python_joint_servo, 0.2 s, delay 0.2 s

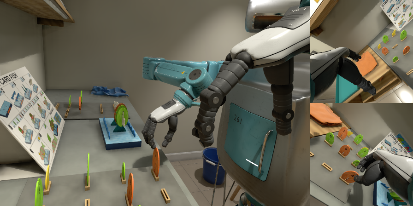R joints 100 22 -91 131 49 -102 104, 434 -36 124, 6 0 -100, 100 2 6, 22, tips 15 29 124, 24 66 125, 6 66 126. L joints -14 113 58 124 95 -79 54, 450 288 317, 0 0 -100, -100 0 0, 96, tips 15 12 123, 21 -106 124, 4 -106 125. Torso joints 224. Base. Camera 623 459 399, -30 -91 -28, -95 29 9
right.servo_j([1.746, 0.379, -1.583, 2.284, 0.856, -1.773, 1.811])
right.gripper.move(0.022)
right.move_thumb(0.015, 0.029, 0.124)
right.move_index(0.024, 0.066, 0.125)
right.move_middle(0.006, 0.066, 0.126)
left.servo_j([-0.246, 1.978, 1.013, 2.164, 1.661, -1.374, 0.943])
left.gripper.move(0.096)
left.move_thumb(0.015, 0.012, 0.123)
left.move_index(0.021, -0.106, 0.124)
left.move_middle(0.004, -0.106, 0.125)
torso.move(0.224)
base.move(0.000, 0.000, 0.000)

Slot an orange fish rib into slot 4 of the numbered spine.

right.servo_j([1.744, 0.378, -1.585, 2.270, 0.851, -1.767, 1.805])
right.move_thumb(0.016, 0.028, 0.124)
